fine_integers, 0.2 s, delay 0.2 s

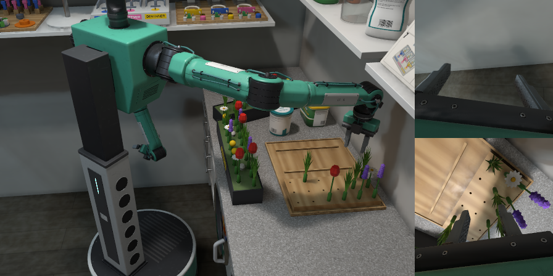R 331 -870 1112, -1 1 -100, -3 -100 -1, 49. L 330 286 587, 24 86 -44, 59 -49 -64, 110. Base. Camera -894 -1175 1939, 65 52 -56, 62 -79 -2
33147,-86959,111205,-31302,511,174,4888,32997,28591,58663,-20259,-5235,-6448,11000,0,0,0

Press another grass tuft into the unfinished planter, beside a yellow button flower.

32080,-89815,110929,-31408,651,157,4888,32988,28622,58642,-20263,-5240,-6450,11000,0,1,3
